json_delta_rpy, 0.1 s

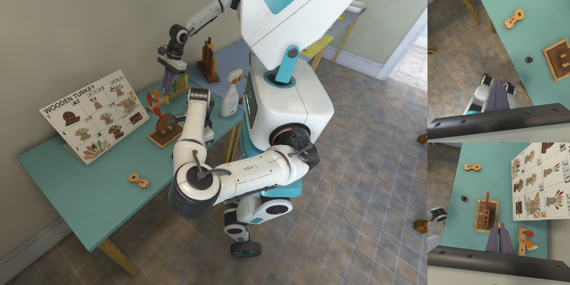R 484 -250 214, 28 21 -94, 74 -67 8, 4. L 317 84 182, 0 0 -100, 50 -87 0, 0. Base. Camera 306 578 820, -6 -65 -75, -100 1 7

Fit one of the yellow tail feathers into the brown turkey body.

{"right": {"position": {"x": 0.1, "y": 18.6, "z": 5.0}, "rotation": {"roll": 2.6, "pitch": -1.3, "yaw": 0.5}, "grip": 0.00}}
